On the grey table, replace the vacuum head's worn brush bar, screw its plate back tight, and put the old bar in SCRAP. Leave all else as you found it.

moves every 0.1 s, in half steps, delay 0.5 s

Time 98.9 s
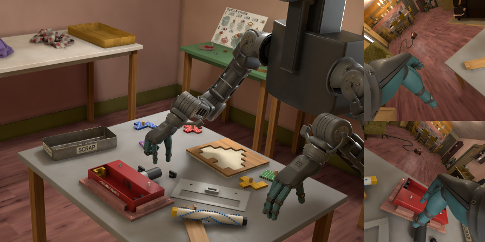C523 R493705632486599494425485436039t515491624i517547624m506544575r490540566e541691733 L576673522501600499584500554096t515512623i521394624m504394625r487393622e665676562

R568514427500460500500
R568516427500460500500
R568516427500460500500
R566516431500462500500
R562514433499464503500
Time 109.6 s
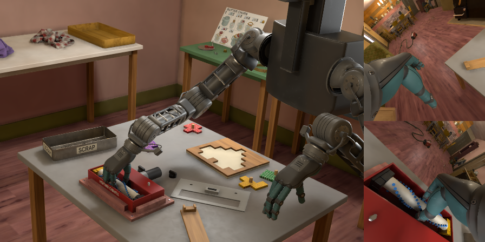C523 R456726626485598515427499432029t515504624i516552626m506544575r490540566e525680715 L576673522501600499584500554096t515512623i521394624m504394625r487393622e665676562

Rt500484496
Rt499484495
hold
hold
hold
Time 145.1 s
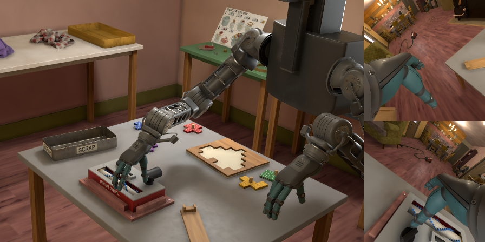C523 R471714614491599490433486427096t518491624i524606624m506606625r490540566e526681720 L576673522501600499584500554096t515512623i521394624m504394625r487393622e665676562

R531502474t502492498
R521500464t505493498
R503500459t506495498
R486500462t508497499
R474498469t508501501
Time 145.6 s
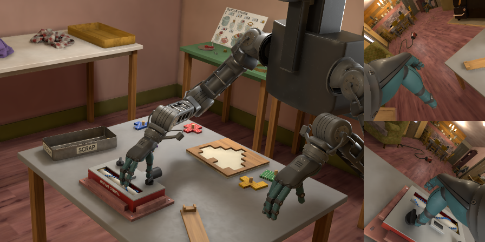C523 R477714619490599490433486427096t510492624i524606624m506606625r490540566e528684726 L576673522501600499584500554096t515512623i521394624m504394625r487393622e664676562

R465498484t511504502
R461498500t504508503e484486496
R464498517t501510503e484488512
R473498530t496510503
R487500538t494509503
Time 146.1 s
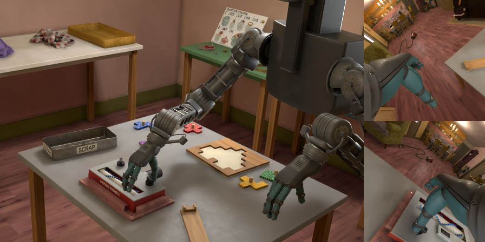C523 R478714611491599491433487427096t514480619i524606624m506606625r490540566e528683718 L577673522501600499584500554096t515512623i521394624m504394625r487393622e665676562

R504502542t490506502
R520504537t489501500
R534502522t493497499
R540502504t500491497
R538500486t501490497
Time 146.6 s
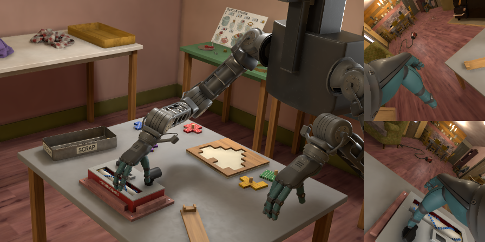C523 R471714614491599490432486428096t524491623i524606624m506606625r490540566e525681721 L577673522501600499584500554096t515512623i521394624m504394625r487393622e665677562

R530502473t502490497
R520502463t500492498
R503500459t502496499
R486500462t503500500
R474498471t507505502
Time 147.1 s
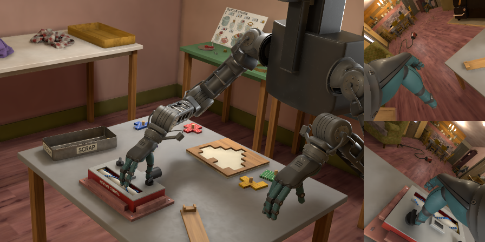C523 R477714618490599490433486427096t512494623i524606624m506606625r490540566e528683726 L576673522501600499584500554096t515512623i521394624m504394625r487393622e664677562

R463498485t507508503
R460498503t506511505
R462498518t498513505
R473500532t495511503
R490500541
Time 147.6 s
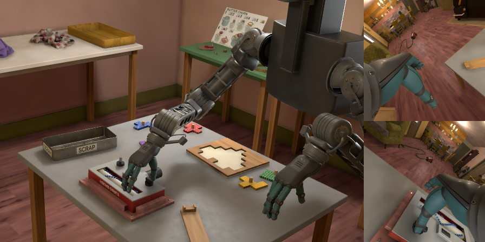C523 R478715611491599491433487427096t511479618i524606624m506606625r490540566e527683718 L577673522501600499584500554096t515512623i521394624m504394625r487393622e664676562

R507502540t494501500
R521500527t498497499
R524502516
R522500506t499494498
R517500501
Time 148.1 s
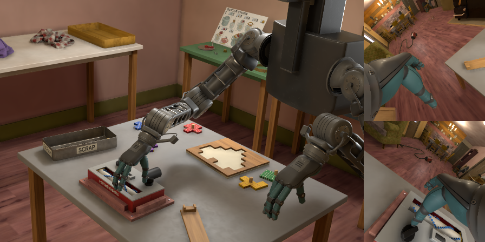C523 R471714615491599490433487427096t516495624i524606624m506606625r490540566e526682721 L576673522501600499584500554096t515512623i521394624m504394625r487393622e665677562

Rt502494498
Rt505494499
Rt501495499
hold
Rt501497499
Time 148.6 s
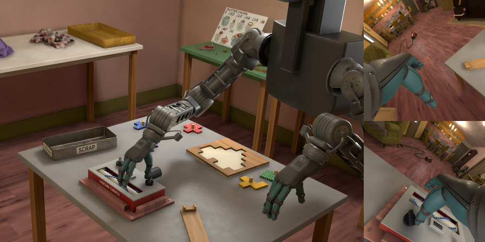C523 R475714619490599490433486427096t512495623i524606624m506606625r490540566e528683726 L576673522501600499584500554096t515512623i521394624m504394625r487393622e664677562

R503500498t503498500
R510500494t505497500
R517502490497500499500t501498500
R516502488
R513502490
Rt505499500
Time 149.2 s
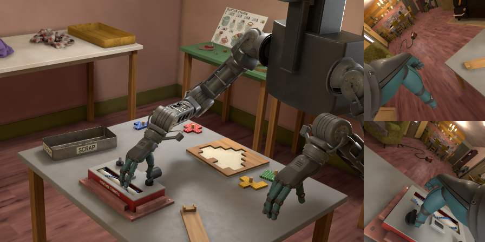C523 R476714619491599490433487427096t511492622i524606624m506606625r490540566e528683726 L576673522501600499584500554096t515512623i521394624m504394625r487393622e664676562

hold
Rt504499500
hold
Rt504499500
R508500493t504500501
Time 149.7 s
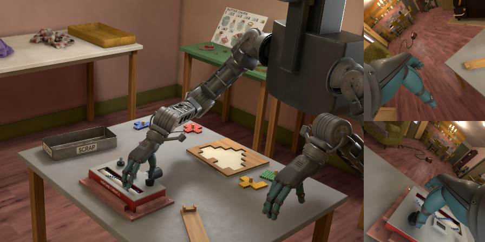C523 R478714617491599489433486427096t508491622i524606624m506606625r490540566e529684725 L576673522501600499584500554096t515512623i521394624m504394625r487393622e664676562

R509500488
R510500485
R507500484t505501501
R505500488t509502502
R504500491t506503502
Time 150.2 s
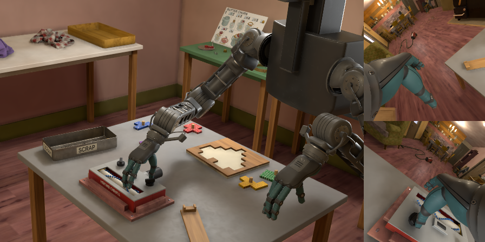C523 R478715617491599490433486427096t509491621i524606624m506606625r490540566e529684725 L576673522501600499584500554096t515512623i521394624m504394625r487393622e664677562

Rt509503502
Rt508504502
Rt506504502
Rt507504502
R501500495t501505502
